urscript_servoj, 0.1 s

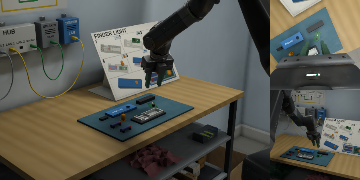R joints -19 46 80 -14 37 36, 671 109 111, 33 -4 -94, -12 -99 1, 39. Torso joints 452. Camera -533 878 602, 82 -47 -34, -50 -87 0
servoj([-0.3326, 0.8107, 1.4005, -0.2511, 0.6423, 0.6287])
rq_move(164)
set_torso([0.452])

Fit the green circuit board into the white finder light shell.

servoj([-0.3179, 0.8993, 1.3819, -0.3418, 0.5864, 0.8291])
rq_move(212)
